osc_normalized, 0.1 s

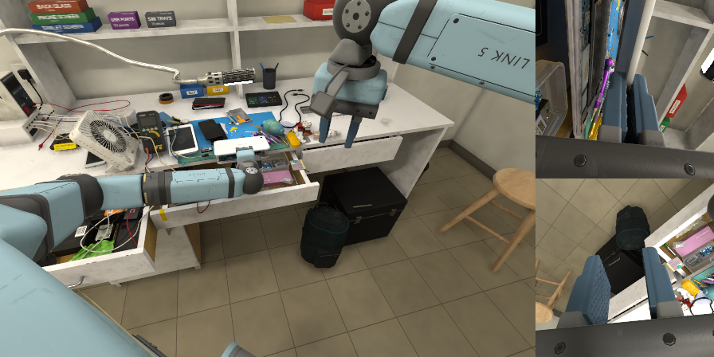R 500 125 327, 0 0 -100, -17 98 0, 32. L 662 459 51, 72 68 -15, 11 10 99, 4. Camera 138 43 555, 62 38 -69, 52 -86 0

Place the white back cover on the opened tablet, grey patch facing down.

[0.000, 0.000, 0.000, 0.000, 0.000, 0.000, 0.33, 0.009, 0.007, -0.027, 0.000, 0.000, 0.000, 1.00]
